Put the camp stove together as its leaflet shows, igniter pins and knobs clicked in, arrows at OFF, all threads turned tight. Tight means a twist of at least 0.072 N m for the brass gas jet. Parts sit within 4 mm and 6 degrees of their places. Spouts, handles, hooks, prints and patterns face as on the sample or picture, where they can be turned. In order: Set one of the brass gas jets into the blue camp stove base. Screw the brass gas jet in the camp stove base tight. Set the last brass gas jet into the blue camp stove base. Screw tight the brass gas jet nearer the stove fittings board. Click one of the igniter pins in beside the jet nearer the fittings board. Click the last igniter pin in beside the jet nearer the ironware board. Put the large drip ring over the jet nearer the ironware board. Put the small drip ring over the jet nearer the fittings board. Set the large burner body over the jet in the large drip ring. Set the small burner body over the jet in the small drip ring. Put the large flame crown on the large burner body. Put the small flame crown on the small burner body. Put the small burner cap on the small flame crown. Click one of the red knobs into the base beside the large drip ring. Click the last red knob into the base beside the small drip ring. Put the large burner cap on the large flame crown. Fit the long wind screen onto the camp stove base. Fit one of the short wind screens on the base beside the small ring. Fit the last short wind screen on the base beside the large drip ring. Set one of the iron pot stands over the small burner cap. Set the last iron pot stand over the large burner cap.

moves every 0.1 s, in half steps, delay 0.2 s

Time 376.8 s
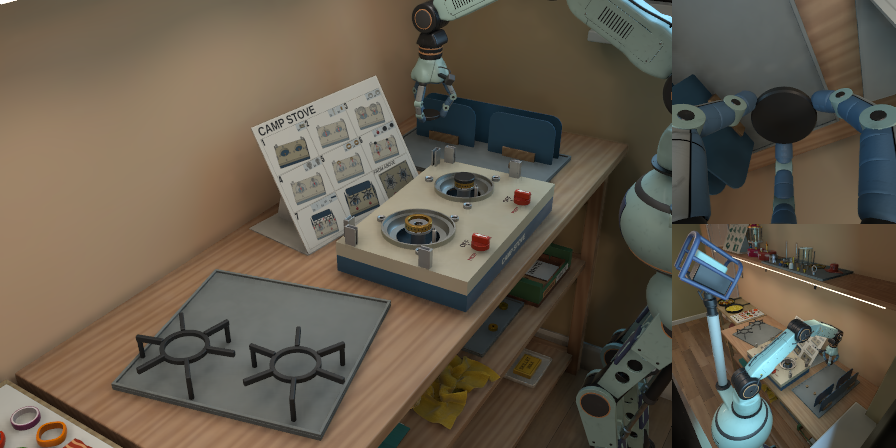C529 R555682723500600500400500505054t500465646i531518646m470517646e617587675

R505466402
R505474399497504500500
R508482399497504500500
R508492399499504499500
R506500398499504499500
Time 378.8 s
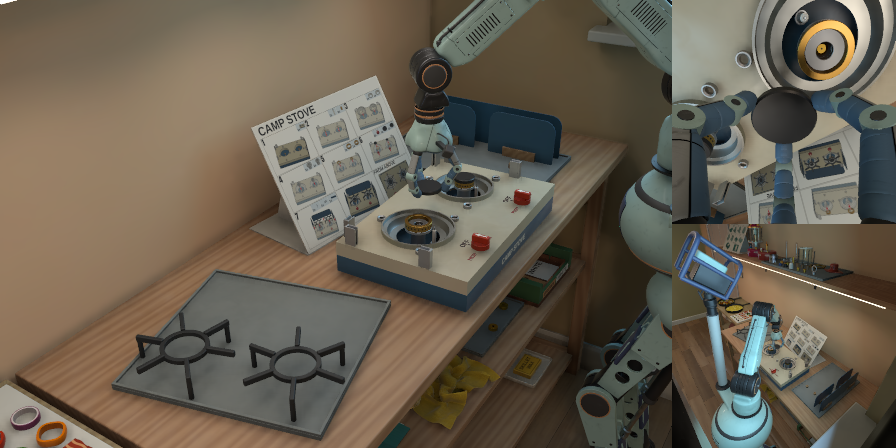C529 R542682615500600501402500519054t500465646i531518646m470517646e614568624

R484502459
R488500475
R494500486
R497500494
hold
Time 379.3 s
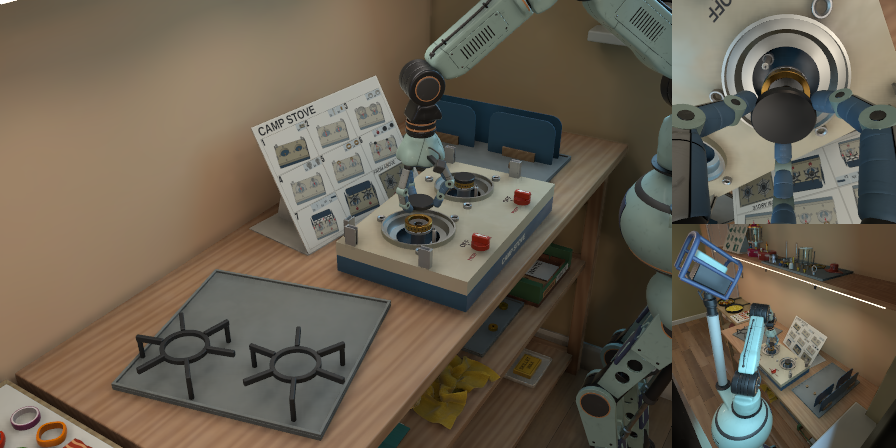C529 R537683603500600501402499519054t500465646i530518646m470516646e610573618

hold
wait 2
R501510501499500499500
R501522501
R500530500m510495497
R500530500
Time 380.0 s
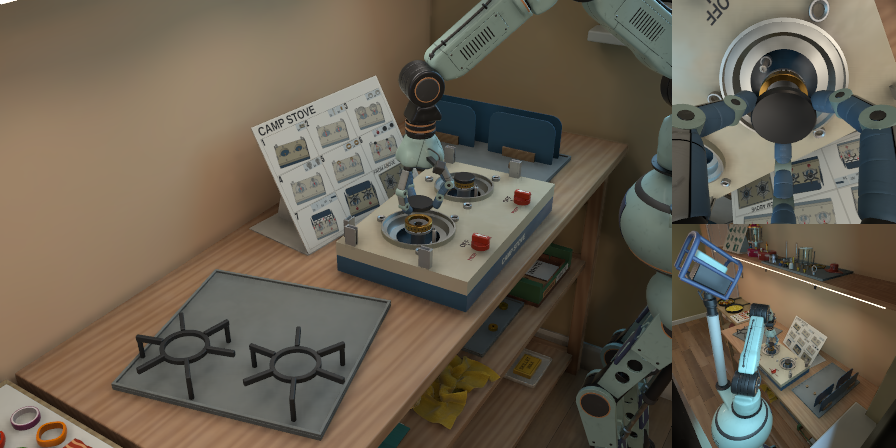C529 R537684603500600500402500519054t500465646i530518646m470516646e609574617

R500526500
R500518500
R500512500
R500508500
R500504500t500509497i490493496
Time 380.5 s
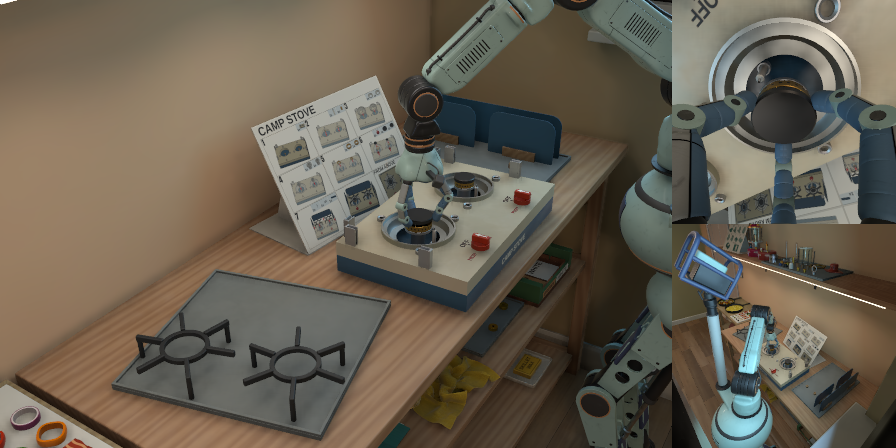C529 R537691603500600500402500519054t500465646i531518646m470517646e606577617

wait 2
Rt500504499i495496499m505497499
Rt500500501i500500501m500499500
R500498500t500498500i502501500m498501500
Rt500496500i503502500m496502500
Rt500495500i504503500m495503500
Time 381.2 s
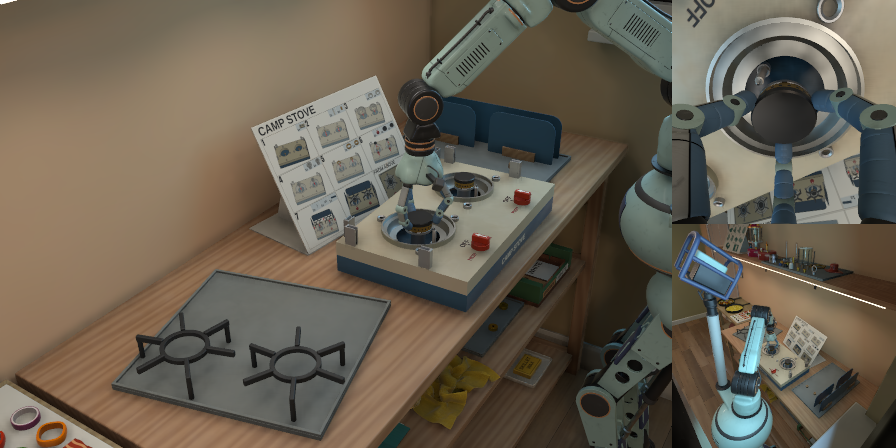C529 R537692603500600500402500519055t500465646i531518646m470517646e606578617

hold
hold
Rm499501500
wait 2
R500494500
R501482501
